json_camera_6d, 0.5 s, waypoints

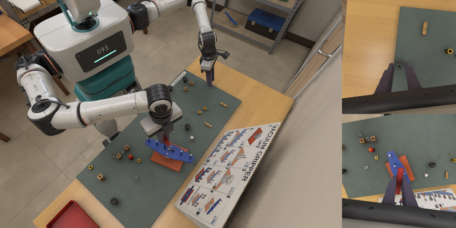R -27 91 734, 2 51 86, 82 -49 28, 15. L 216 -177 1052, 21 57 79, -39 79 -47, 30. Base. Camera 863, -2 -52 -86
{"right": {"position": [-0.027, 0.091, 0.734], "rotation": [-0.569, -0.701, 0.431, 0.822, -0.494, 0.282], "gripper": 0.015}, "left": {"position": [0.216, -0.177, 1.052], "rotation": [0.895, 0.214, -0.391, -0.394, 0.790, -0.470], "gripper": 0.030}, "base": [0.000, 0.000, 0.000]}

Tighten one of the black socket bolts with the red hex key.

{"right": {"position": [-0.027, 0.094, 0.739], "rotation": [-0.927, -0.315, 0.206, 0.376, -0.795, 0.477], "gripper": 0.000}, "left": {"position": [0.216, -0.177, 1.052], "rotation": [0.895, 0.214, -0.391, -0.395, 0.790, -0.470], "gripper": 0.030}, "base": [0.000, 0.000, 0.000]}
